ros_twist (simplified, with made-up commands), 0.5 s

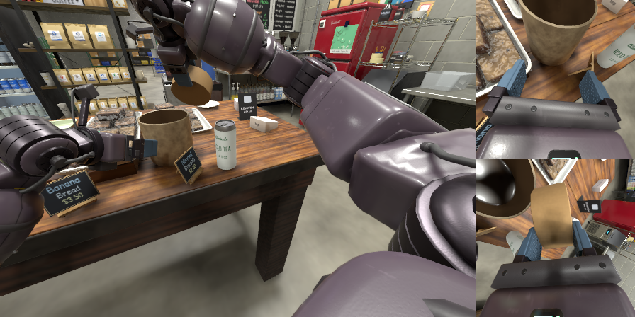R 691 -262 1288, 50 -41 -77, 54 -54 64, 53. L 636 -77 1145, 57 -68 -46, -77 -64 0, 94. Camera 193 -55 1341, 66 -52 -54, -61 -79 0

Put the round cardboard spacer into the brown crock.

right_twist: {linear: {x: 0.056, y: 0.140, z: 0.000}, angular: {x: 0.15, y: 0.25, z: -0.15}}
right_gripper: {position: 0.051}
left_twist: {linear: {x: 0.006, y: -0.004, z: -0.006}, angular: {x: 0.01, y: 0.00, z: 0.01}}
left_gripper: {position: 0.094}
